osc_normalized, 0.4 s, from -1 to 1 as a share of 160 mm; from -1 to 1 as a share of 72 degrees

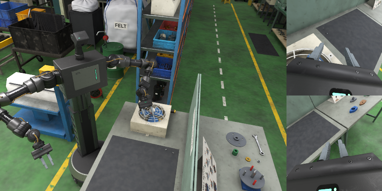R 536 -469 238, 82 7 -57, 9 -100 0, 26. L 494 345 200, 79 -20 -58, -24 -97 0, 66. Base. Camera 1466 -517 1363, -62 51 -60, 61 79 4

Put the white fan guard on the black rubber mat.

[0.000, 0.000, 0.000, 0.000, 0.000, 0.000, 0.53, -0.357, 0.476, -0.025, 0.001, 0.003, -0.017, -0.20, 0.000, 0.000, 0.000]
